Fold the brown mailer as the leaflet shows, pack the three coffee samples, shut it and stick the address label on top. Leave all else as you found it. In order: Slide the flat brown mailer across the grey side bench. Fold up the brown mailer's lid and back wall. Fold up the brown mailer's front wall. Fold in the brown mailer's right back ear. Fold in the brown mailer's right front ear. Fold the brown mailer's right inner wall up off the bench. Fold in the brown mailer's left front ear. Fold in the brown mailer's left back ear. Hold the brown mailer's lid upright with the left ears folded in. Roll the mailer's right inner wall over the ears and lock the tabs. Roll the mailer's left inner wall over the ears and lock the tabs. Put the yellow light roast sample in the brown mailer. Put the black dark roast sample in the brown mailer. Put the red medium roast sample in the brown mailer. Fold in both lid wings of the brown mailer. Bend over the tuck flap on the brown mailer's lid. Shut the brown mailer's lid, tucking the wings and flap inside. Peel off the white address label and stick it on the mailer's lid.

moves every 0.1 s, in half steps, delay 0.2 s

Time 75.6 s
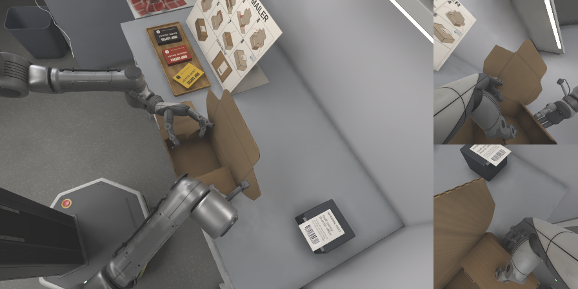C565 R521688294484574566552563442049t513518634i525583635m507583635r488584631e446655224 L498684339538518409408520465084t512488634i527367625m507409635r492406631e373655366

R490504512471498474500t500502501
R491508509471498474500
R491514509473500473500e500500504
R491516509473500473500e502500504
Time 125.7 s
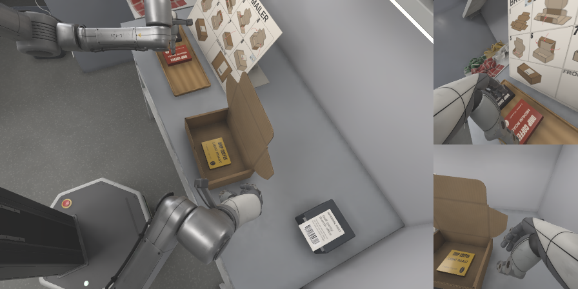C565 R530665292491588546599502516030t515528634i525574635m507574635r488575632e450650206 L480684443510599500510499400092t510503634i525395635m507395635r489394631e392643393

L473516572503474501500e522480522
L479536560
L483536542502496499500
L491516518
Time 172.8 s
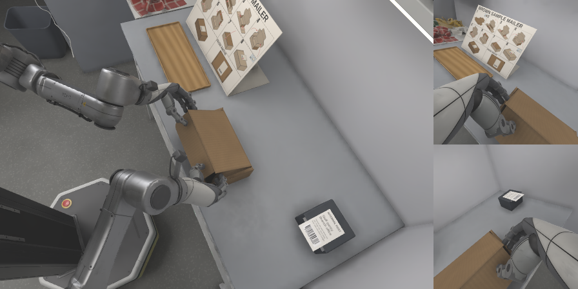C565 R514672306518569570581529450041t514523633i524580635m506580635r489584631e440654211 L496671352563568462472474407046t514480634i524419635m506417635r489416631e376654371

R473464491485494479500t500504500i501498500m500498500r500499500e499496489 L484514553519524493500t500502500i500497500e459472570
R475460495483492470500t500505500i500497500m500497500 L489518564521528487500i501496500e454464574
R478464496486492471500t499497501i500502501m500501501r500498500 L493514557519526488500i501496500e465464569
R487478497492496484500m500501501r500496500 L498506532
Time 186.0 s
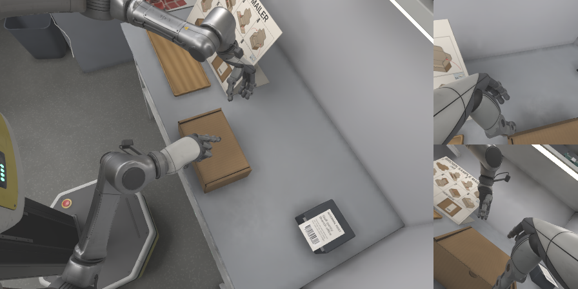C565 R507670321544586525575450543073t509490633i516612634m506547581r489543572e434679227 L537672373496585447419466453048t513482634i525417635m506417635r489417631e432625414

R563490419510502484500t502510500i500490500e512484418 L481494489505532493500t501496500i500504500m500505500r500505500
R563490419509504482500t502509500i500490500e504482424 L479494490504532491500t501496500i500504500m500505500r500505500
R561490420509504482500t502509500i500490500 L480496492504534491500t500499500i499500500m500501500
R560494423507504483500t502509500i500490500 L481496494506534490500t501489498i499506499m500503499
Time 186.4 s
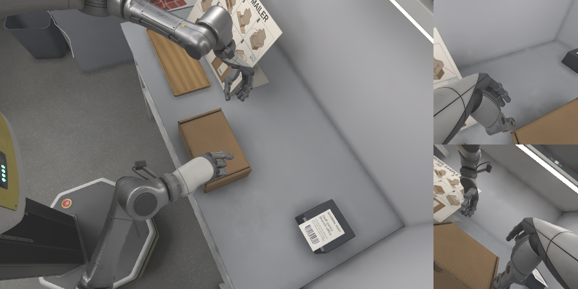C565 R521668305554579529569439538052t511504634i516598636m506547580r490543571e439676209 L533672371489587452408474472032t515474634i525425635m506426635r489425631e429624417

R563504424508504485500t502510500i500490500 L481496494506532490500t500499500i500501500m500501500r500501500
R563510424507502487500t502509500i500490500 L479496493505532493500t500496499i500502500m500502500
R560516423505502488500t502509500i500489500e487488469 L480496492505534493500t501489497i500505499m500504499
R562516422507504487500t502508500i500493500e482496487 L480496492504534491500t500502500i500500501m500499500
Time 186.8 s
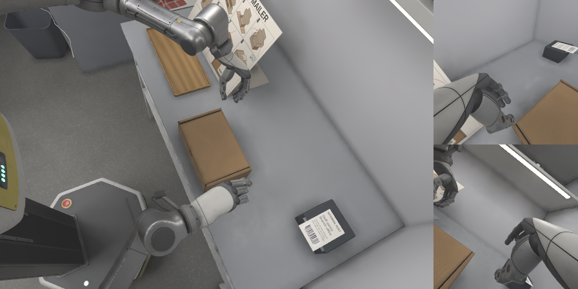C565 R534668291562572532564430533036t513514634i516586636m506547580r490543571e437673199 L529672371485590459402480492025t515469634i525428635m506428635r489427631e428623418

R563516424507504487500t501507500i500494500e479506506 L479496493504532491500i500498501
R561516425505502488500t500499499i500495499e479512526 L479494493504532491500m500498501
R561516425505502488500t500510497i501483496m500500498r500500498e482518540 L479494495505534493500
R561516425505504488500t500501500i499499500m500501500r500500501 L479496495505534493500t500501501
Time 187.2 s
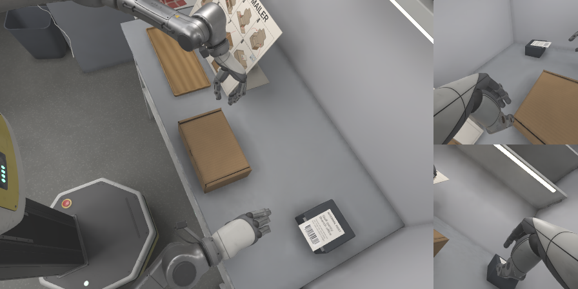C565 R550672272569564534557423529022t514524634i517576636m506547580r490543571e432672196 L525671369481593468403487520026t515470634i525428636m506428635r489427631e426620421

R563516424505504488500t500502501i499503501m500500501r500500501 L480496492504532491500
R551514436505502488500t499503500i500499500m500500501r499500500 L480496492504532491500
R526506467t500500501i500502500r499500500 L479496493507534492500
L477496494507532492500
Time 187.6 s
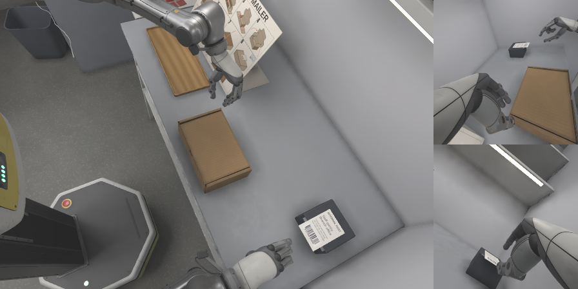C565 R562675258574557536552418525018t515526634i516573635m507547580r489543571e432675203 L521671368481595476409492540027t515471634i525428636m506428635r489427631e426618422

Rr501500501 L476496492504532491500
Rr501500500 L478496491504534491500
L479496493505534493500
R499500498 L479496493505532493500
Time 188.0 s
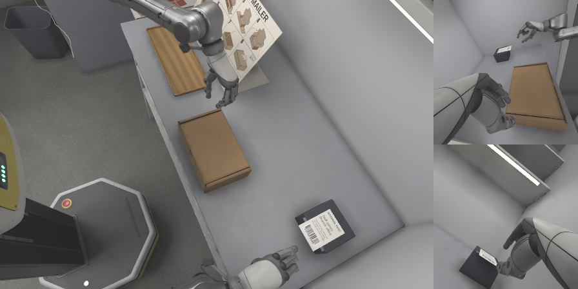C565 R564675255575556536550417524018t515526635i517574635m507547580r489543571e433676207 L517671367483597485421495562027t515471634i525428636m506428635r489427631e425617423

L479496493505532493500
L481496494505528493500
L489496496
L495498498500504500500
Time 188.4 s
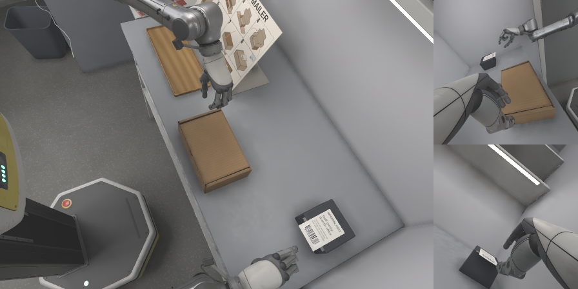C565 R564675255575556536550417524018t514526635i517574635m507547580r490543571e432676207 L512670366487599494440497580027t515471634i525428636m506428635r489427631e425615424

hold
hold
R522518513500502500500
R546536529500504500500
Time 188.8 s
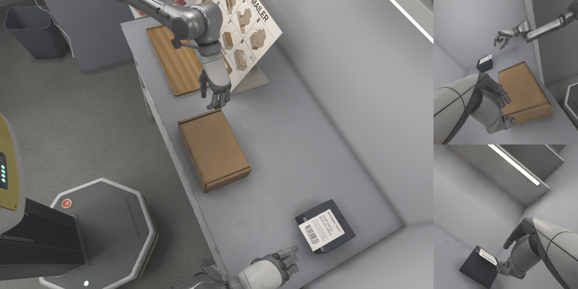C565 R564675255575556536550417524018t514526635i517574635m507547580r490543571e432676207 L512670366487599495442497581027t515471634i525428636m506428635r489427631e425615423

R554540536500504500500
R549534531
R540518522
R535506516 L497496499
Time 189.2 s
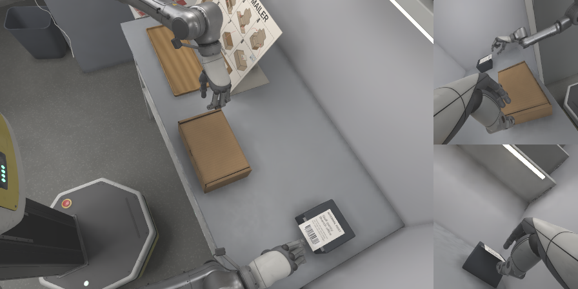C565 R575684262576556534551417523018t514526635i517574635m507547580r490543571e441679222 L512670366486599495442496581027t515471634i525428636m506428635r489427631e425615423

R532502515
R531502513
R520502508
hold
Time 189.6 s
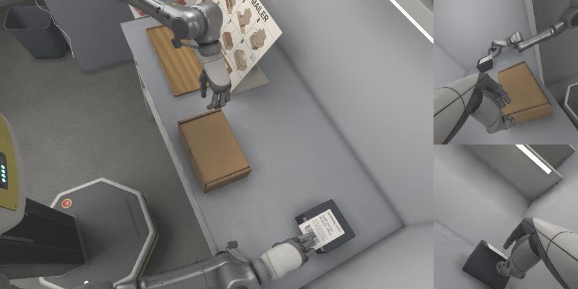C565 R583685265576556534551417523018t514526635i517574635m507547580r490543571e449678227 L512670366486599495442496581027t515471634i525428636m506428635r489427631e425615424

R497496499500502500500
hold
hold
Rt501504499i500499500
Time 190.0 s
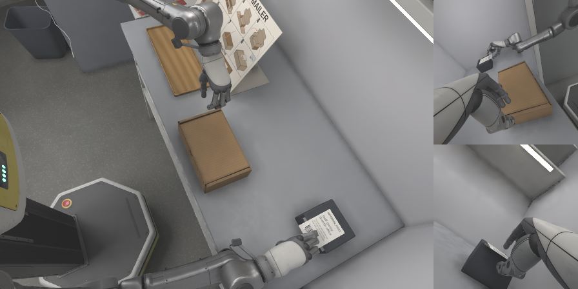C565 R584685266576556534551417523018t514526635i517574635m507547580r490543571e449678228 L512670366486599495442496581027t515471634i525428636m506428635r489427631e425615424

Rt501507499i500496500
Rt501506500
Ri500496500
Rt501503500i500496500
Rt501504500i500496500
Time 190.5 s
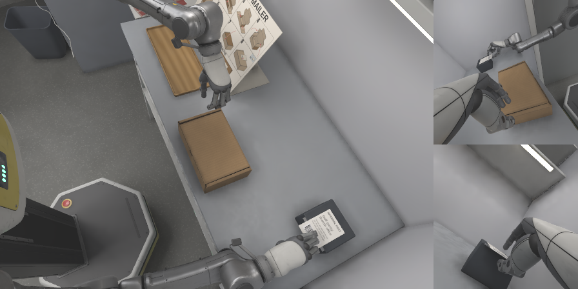C565 R584685266576556534551417523011t515532634i517572635m507547580r490543571e449678228 L512670366486599495442496581027t515471634i525428636m506428635r489427631e425615423

Rt501504500i500496500
Rt501504500i500495500
Rt500504500i500495500
Rt500504500i500495500
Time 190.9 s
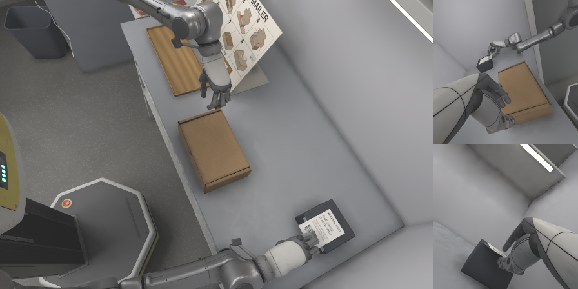C565 R584685266576556534551417523005t516536634i517567635m507547580r490543571e449678228 L512670366486599495442496581027t515471634i525428636m506428635r489427631e425615423

Rt501504500i501495500
Rt501504500i501495500
Rt501504500i501495500
Rt501504500i500499500
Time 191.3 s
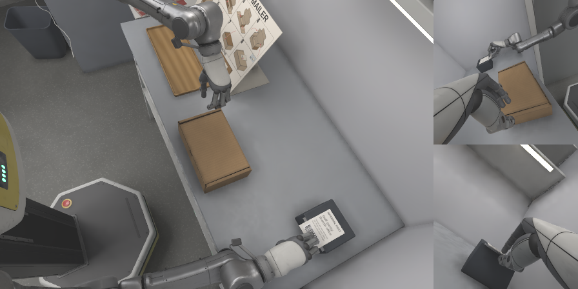C565 R584685266576556534551417523000t517541634i517561636m507547580r490543571e449678228 L512670366486599495442496581027t515471634i525428636m506428635r489427631e425615423

Rt500502499i500496499
Rt501506498i501492497m500500499r500500499
Rt501510496i502487495m500500496r500500497
Rt501512496r500500497
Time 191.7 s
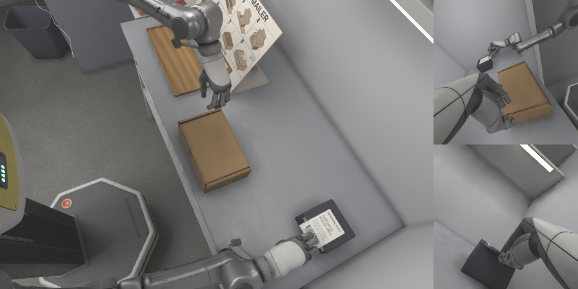C565 R583685265576556534551417523000t517542635i517560636m507547580r490543571e449678228 L512670366486599495442496581027t515471634i525428636m506428635r489427631e425615423

Rt501511496m500500497r500500497
Rt501510497m500500497r500500497
Rt500510497m500500497r500500497
Rt500509497m500500497r500500497
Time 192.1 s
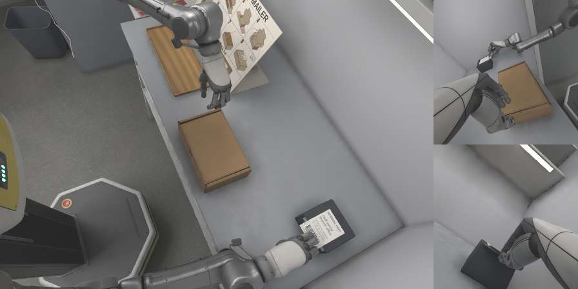C565 R584685266576556534551417522000t517544634i518558636m507547576r490543567e449678228 L512670366486599495442496581027t515471634i525428636m506428635r489427631e425615423

Rt500509497m500500497r500501497
Rt500509497m500500497r500501497
Rt500509497m500500497r500501497
Rt500509497m500501497
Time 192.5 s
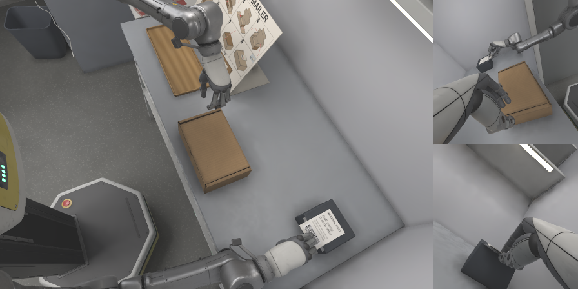C565 R584685266576556534551417522000t517544634i518558636m507547572r490544563e449678228 L512670366486599495442496581027t515471634i525428636m506428635r489427631e425615423

Rt500509497r499501499e504498507
Rt500509497m500501498r499502499
Rt500509497e504500516
R495498498t500509497
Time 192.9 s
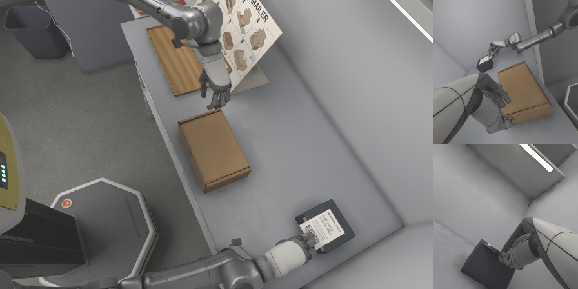C565 R584685266576556534551417522000t517544634i518558636m507548568r489545561e449678229 L512670366486599495442496581027t515471634i525428636m506428635r489427631e425615423

R478496491t500509497i502488496
R458490483t500509497
R443478475t500509497
R443468475t500510496i502488495
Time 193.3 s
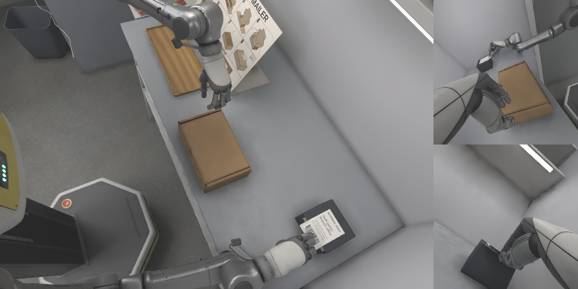C565 R581685265576556533551417523000t517544634i518558636m507549568r489547560e445678227 L512670366486599494442496581027t515471634i525428636m506428635r489427631e425615424

R447464475t500510496i502489496
R453462479t500510496
R460448482t500510497
R462434487t500510496
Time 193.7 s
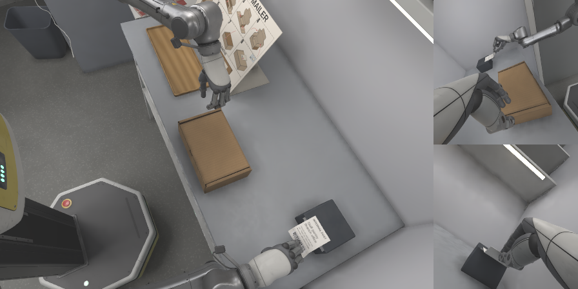C565 R571679260576556533551417523000t518544634i518556635m507549567r489547560e437678218 L512670366486599495442497581027t515471634i525428636m506428635r489427631e425615423

R461440511502500499500t500510496
R456454538504500500500t500510496
R448466562506500499500t500510497e486504507
R444474580507500496500t500510497e476514537
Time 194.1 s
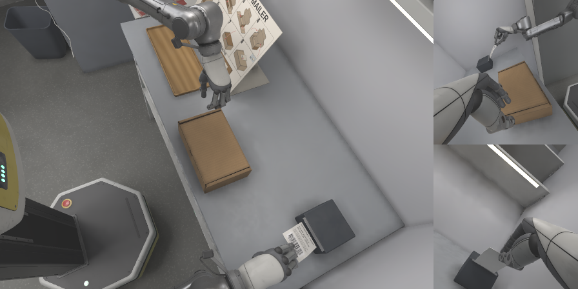C565 R561666260576556533552417522000t518544634i518556635m507548567r489547560e433674202 L512670365486599495442496581027t515471634i525428636m506428635r489427631e425615423

R444480584507502496500t500510497e471518555
R444480584506502499500t500510496e472516556 L497498499
R444480584506500499500t500510496e481512547
R444482584508500498500t500510496e493506530
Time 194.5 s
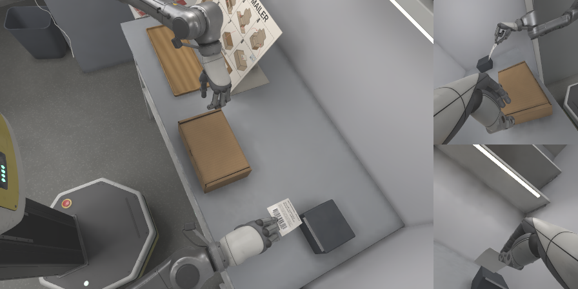C565 R551662274577554535551416518000t518545634i518555635m507548567r489547560e428677208 L512670366486599495442496581027t515471634i525428636m506428635r489427631e425615423

R444490584508500498500t500510496e503504519
R442496585506500499500t500510497e514502511
R442502585507500501500t500510497e529502504
R442506585508500498500t499509497i501491497e530502512
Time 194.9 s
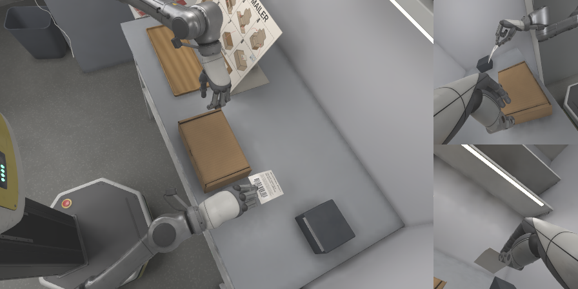C565 R539658293578551537550414512000t518545634i518555635m507548567r489547560e425678216 L512670366486599495442496581027t515471634i525428636m506428635r489427631e425615423

R443508582508500498500t499505498i501495498m500500502r500500501e534502519
R444506584506500499500t499506498m500499503r500499502e547502523
R442508585506500499500t499506498m500499503r500499503e559500529
R445508579507500501500t499506498m500500503e558500536
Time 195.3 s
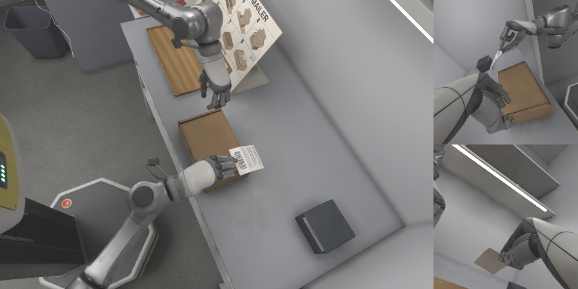C565 R526659312579548539550413507000t518544634i518555635m507548568r489547560e430679219 L512670366486599495442496581027t515471634i525428636m506428635r489427631e425615423

R466504548t499506498m500500502e538500526
Rt499506498
Rt499506498r500499501
Rt499506498
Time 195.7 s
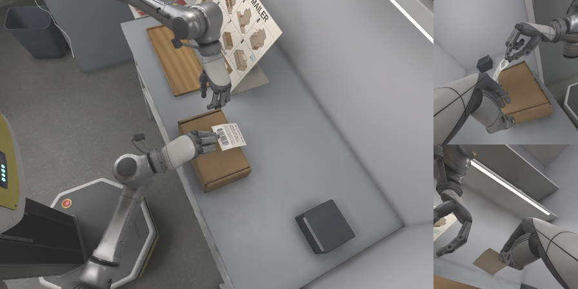C565 R516661328579546540549413503000t518544634i518555635m507548572r489546563e441679225 L512670366486599494442497581027t515471634i525428636m506428635r489427631e425615423

Rt499506498
Rt499506498
Rt499506498
R501500497t500505498i500495498
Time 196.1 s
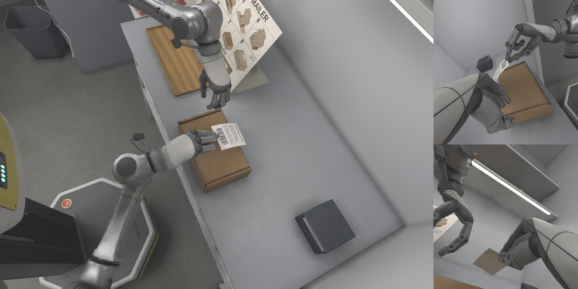C565 R516661328579546540550413503000t518544634i518555635m507548572r489545564e441679225 L512670366486599495442497581027t515471634i525428636m506428635r489427631e425615423

Rt501506498i501493498
Rt500508497i501492497m500500499r500501499
Rt501510497i502490497m500500498r500501498
Rt501510497i502490496m500500497r500501497
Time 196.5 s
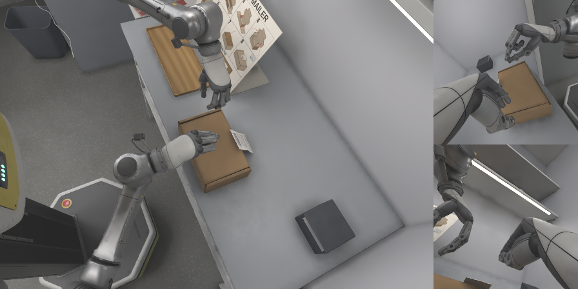C565 R516661328579547540550413503000t518544634i518555635m507548572r489545564e441679224 L512670366486599494442497581027t515471634i525428636m506428635r489427631e425615423

Rt501510497m500501497
Rt501510497r500501498
Rt501503499i500497499
R498498496i500498499m500499502r500500501
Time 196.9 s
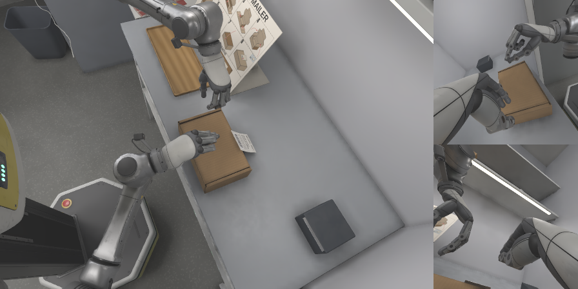C565 R516661328579547540550413503000t517544634i519555635m507548569r489546561e441679224 L512670366486599494442497581027t515471634i525428636m506428635r489427631e425615423

R479510493494500501500t500502498m500499503r501499503
R449528488486498503500m500499504r501498504
R429538484482496504500r500499503
R425542484480496505500
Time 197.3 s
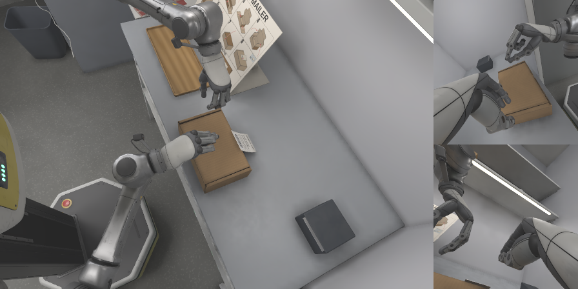C565 R513663327578548539550414506000t517543634i518556635m507548571r489546563e437679222 L512670366486599494442497581027t515471634i525428636m506428635r489427631e425615423

R429546484479496508500m500500501
R436552485482496509500
R452562488486496512500t500497501i500502501m500500508r500498507
R469572491489498514500t500500501i500500501m500500507e480496487
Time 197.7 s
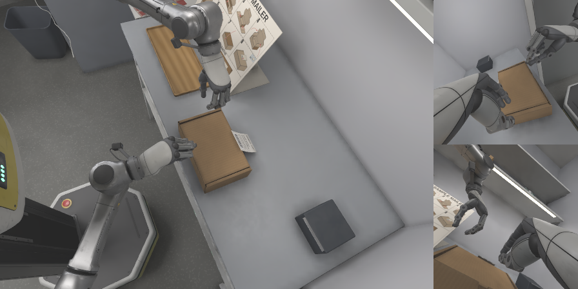C565 R499672324575556534553418519000t517543633i518556635m507547573r489545565e428679218 L512670366486599494442497581027t515471634i525428636m506428635r489427631e425615423

R488582495494500514500e497498495
R504584500497500508500t500503500e514502502
R518562504497500504500t500501500i500498499e522504509
R527528509t501504499i501493498m500500499r500501499
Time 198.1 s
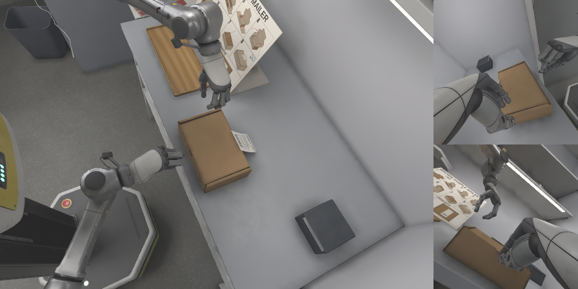C565 R491688322569566530560425526000t517542634i518557636m507547580r489543571e423678215 L512670366486599494442497581027t515471634i525428636m506428635r489427631e425615423

R525506510t501509497i502489496m500500497r500500497
R520498508t500507498i501492497m500500496
R517498507t500503499i500496499r500500497
R519498506m500500497r500500497
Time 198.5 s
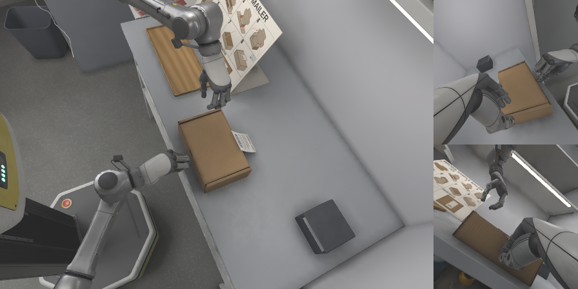C565 R497696325568567529561426527000t517543634i519554635m507547578r489543570e428679218 L512670366486599494442497581027t515471634i525428636m506428635r489427631e425615423

R519498506m500500497r500501497
R519498506
R519498506i501497499r500501499
R517498507
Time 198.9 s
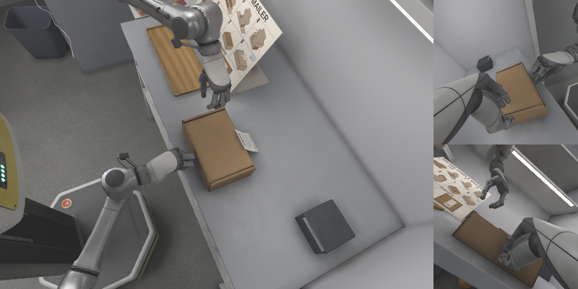C565 R501696326568567529562426527000t517542634i518555635m507547574r489544566e430679219 L512670366486599494442497581027t515471634i525428636m506428635r489427631e425615423

R517498507t501503498
R519498506
R515498504
hold
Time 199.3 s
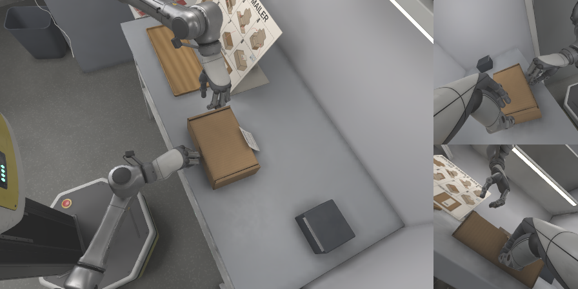C565 R505696328568567529562426527000t517542634i519555635m507547573r489544565e433679222 L512670366486599494442497581027t515471634i525428636m506428635r489427631e425615423

R491474496
R477436489501500502500
R481410489498500505500e497498499
R503404496497500508500e536498509
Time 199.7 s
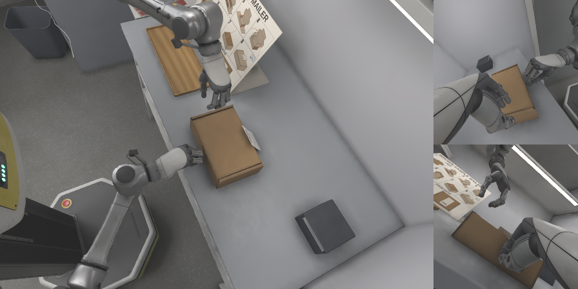C565 R505692328568567529562426527000t517542634i519555635m507547573r489544565e431679222 L512670366486599494442497581027t515471634i525428636m506428635r489427631e425615423

R538418508495500512500e574496528
R572438518491502518500e597494546
R592450523490502521500e619482555
R594458527489500523500e615476559
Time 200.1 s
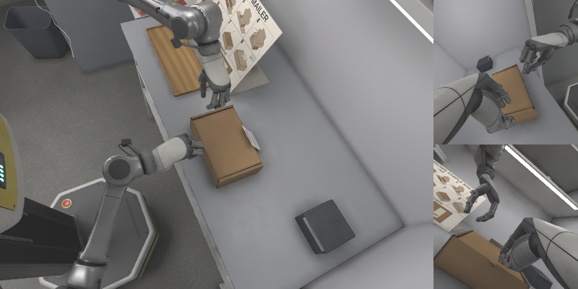C565 R509674329562573527567432529000t517542633i519555635m507547573r489544565e445678227 L512670366486599494442497581027t515471634i525428636m506428635r489427631e425615423

R594468531488500526500e606468565
R595480538487500529500e619452563
R573488530489500523500e593456547
R533492513e541478524
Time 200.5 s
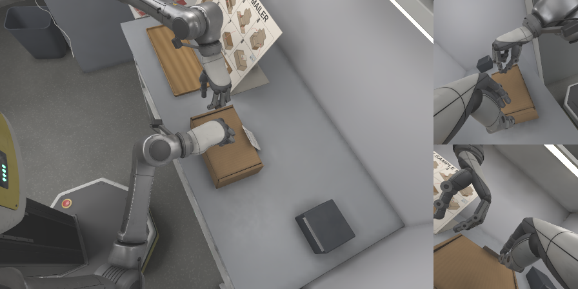C565 R527668334549584522577446533000t517542633i519555635m507547573r489544565e463674236 L512670366486599495442497581027t515471634i525428636m506428635r489427631e425615423

Re510494506
R497498495
hold
R504504500501502502500t500501500i500500499m500500501r500500501
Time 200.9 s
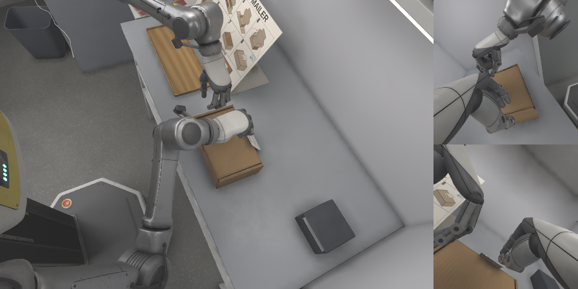C565 R537667338540590517582456536000t517542633i519555635m507547573r489544565e475668242 L512670366486599494442497581027t515471634i525428636m506428635r489427631e425615424

R513508503499502503500t499496500i499507501m500500504r500499503
R516510505499500503500t498490500i498514501m500500506r500499505
R514508506499500503500t498489500i498514500m500500506r500499505
R513508504499502503500m500500502
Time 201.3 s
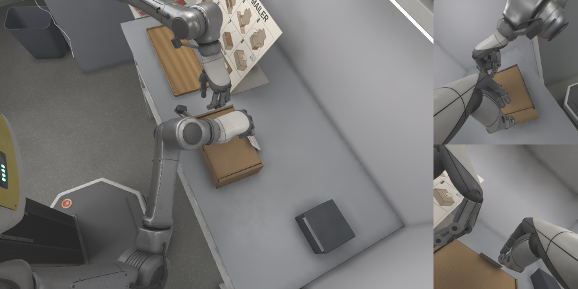C565 R538668339540590517583457535000t517541634i518556635m507547575r489544567e475668243 L512670366486599494442497581027t515471634i525428636m506428635r489427631e425615423

R513508504499502503500t499497501i499504500m500500501
R515520504
R515534504t500501500
R511538504
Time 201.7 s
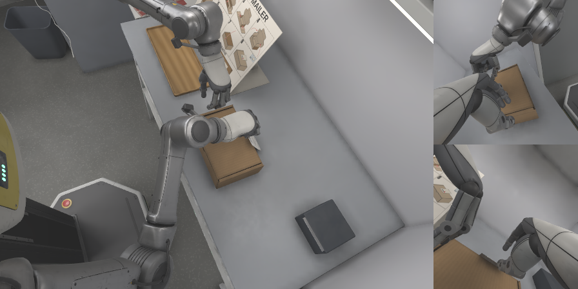C565 R542671340537591516584459535012t515530634i516570636m507547580r489543572e476667245 L512670366486599494442497581027t515471634i525428636m506428635r489427631e425615424

R505528502
R504520498
R502516499e504498496
R502512499
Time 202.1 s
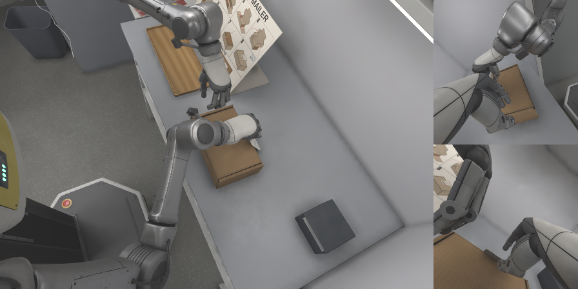C565 R544678341537592515585460535011t515531634i516570636m507547580r489543572e475668245 L512670366486599494442497581027t515471634i525428636m506428635r489427631e425615424

hold
hold
hold
hold
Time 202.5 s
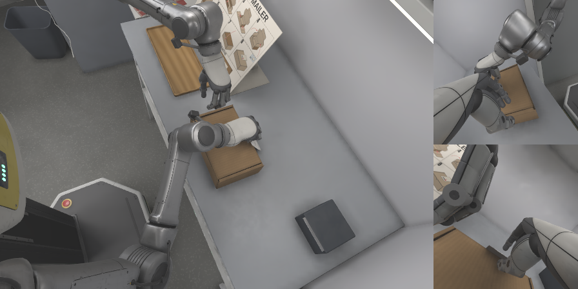C565 R545681342537591516584459535011t515531634i516570636m507547580r489543572e476668244 L512670366486599494442497581027t515471634i525428636m506428635r489427631e425615424

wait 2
R496496497
hold
R499498498
hold
Rt500501500i500497500
R500500500t501504500i501494500
